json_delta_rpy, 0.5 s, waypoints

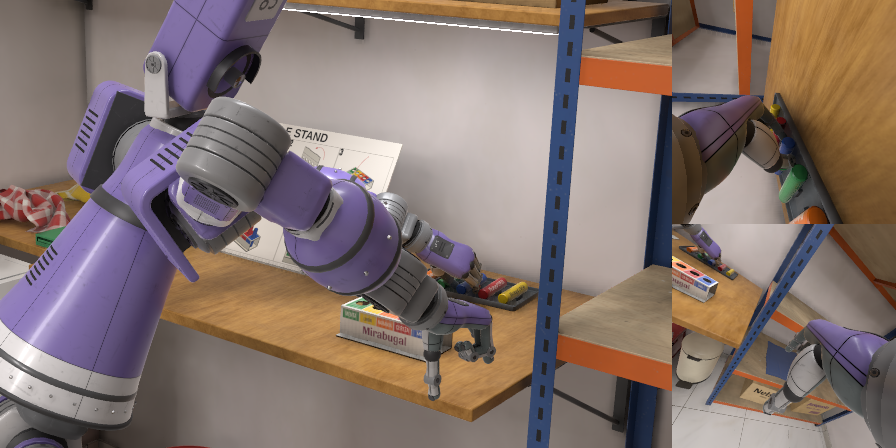R 354 -352 978, 24 6 -97, 93 26 25, 61, tips 15 -5 125, 15 98 125, 6 44 74, -10 40 66. L 703 220 873, 60 37 -71, -53 85 0, 15, tips 15 -26 125, 15 -68 126, 6 -44 74, -10 -41 66. Base. Camera -376 -1534 1561, 40 88 -27, 91 -41 2

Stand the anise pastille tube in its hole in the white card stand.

{"right": {"position": {"x": -0.2, "y": 0.2, "z": 0.0}, "thumb": {"thumb_x": 0.0, "thumb_y": -0.1, "thumb_z": 0.0}, "index": {"index_x": 0.1, "index_y": -0.2, "index_z": 0.0}, "middle": {"middle_x": 0.0, "middle_y": 0.0, "middle_z": -0.6}, "ring": {"ring_x": 0.0, "ring_y": -0.2, "ring_z": -0.4}}, "left": {"position": {"x": 0.4, "y": 1.3, "z": 0.3}, "grip": 0.07, "thumb": {"thumb_x": 0.0, "thumb_y": -6.3, "thumb_z": 0.0}, "index": {"index_x": 0.0, "index_y": 5.3, "index_z": 0.0}, "middle": {"middle_x": -0.1, "middle_y": 0.2, "middle_z": 0.4}, "ring": {"ring_x": 0.0, "ring_y": 0.0, "ring_z": 0.1}}, "base": {"forward": -0.1, "left": 0.1, "turn_left": 0.0}}
